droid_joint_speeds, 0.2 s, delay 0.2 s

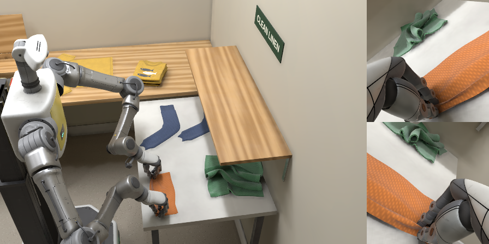R joints 24 61 -68 127 4 -68 84, 498 -246 777, 3 0 -100, 100 1 3, 0, tips 16 39 136, 26 53 135, 7 55 136, -11 52 132. L joints 62 24 -102 115 17 -90 118, 493 -38 778, 3 0 -100, -100 -1 -3, 0, tips 17 -40 136, 26 -54 135, 7 -55 136, -11 -51 132. Torso joints 730. Base. Camera 443 -1324 2194, 12 76 -64, 99 -15 0

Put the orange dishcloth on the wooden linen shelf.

[0.32, 0.16, 0.01, 0.18, 0.37, -0.12, -0.02, 1.00, 0.010, 0.082, -0.033, -0.010, -0.041, -0.015, -0.004, -0.028, -0.010, 0.000, 0.000, 0.000, 0.24, 0.11, 0.16, 0.17, 0.27, -0.05, -0.07, 1.00, 0.000, 0.000, 0.000, 0.000, 0.000, 0.000, 0.000, 0.000, 0.000, 0.000, 0.000, 0.000, 0.002, 0.000, 0.000, 0.00]
